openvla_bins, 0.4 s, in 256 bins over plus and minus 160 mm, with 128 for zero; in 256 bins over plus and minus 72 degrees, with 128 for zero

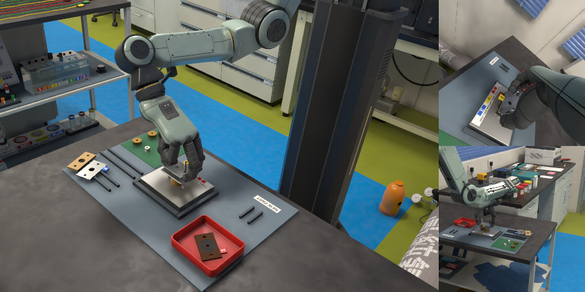R -95 43 933, -8 83 55, 73 42 -54, 63, tips 19 15 149, 31 97 150, 8 97 150, -13 51 67. Base. Camera 641, 8 -83 -56

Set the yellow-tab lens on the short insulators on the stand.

128 129 128 128 128 128 146 127 117 129 129 135 128 128 134 129 128 128 128 128 128 128
